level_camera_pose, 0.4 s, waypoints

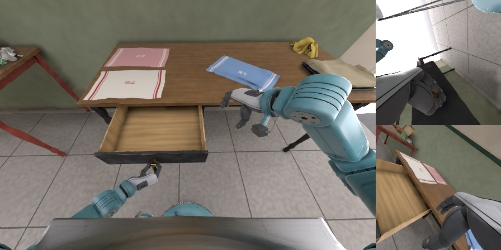R 148 329 273, -7 99 14, -40 -16 90, 72, tips 15 3 124, 21 91 126, 4 90 125. L -162 591 188, 0 44 90, -100 -1 1, 0, tips 9 -40 121, 20 -39 119, 8 -53 124. Base. Head 0 55. Camera 1279, 0 82 57, 100 0 0
R537582318493599514460484590072t500500500i500500500m500500500 L459648297500544590400499501000t500500500i500500500m500500500 B500500500 E500500

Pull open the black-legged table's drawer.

Rt500499501 L459648297501544590400499502000t504489496i499503498m498506498
